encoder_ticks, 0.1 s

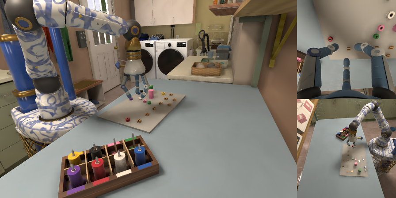R joints 32 39 82 104 -40 75 -2, 435 185 110, 0 0 -100, 45 89 -1, 47, tips 0 -32 147, 27 16 146, -27 16 146. Torso joints 484. Base. Camera 876 -316 365, -55 74 -39, 81 58 -5
2408,2490,2982,3231,1592,2896,2026,47,0,-32,147,27,16,146,-27,16,146,484,0,0,2048

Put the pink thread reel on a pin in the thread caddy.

2342,2505,2978,3219,1574,2899,1985,47,0,-32,146,27,16,146,-27,16,146,484,0,0,2048
